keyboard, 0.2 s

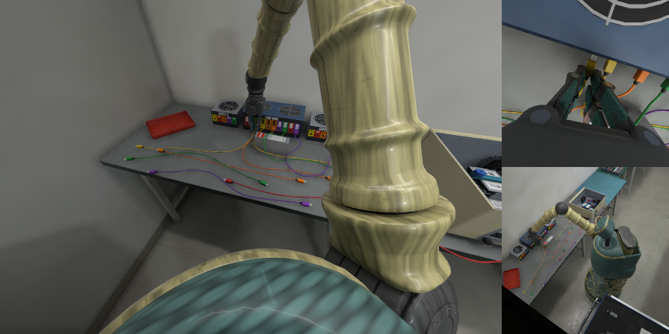R 20 468 717, 0 100 -1, 96 0 -28, 12. Base. Head -27 46. Camera 527, 0 72 69, 100 0 0

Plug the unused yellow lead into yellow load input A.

> d2 w7 x12
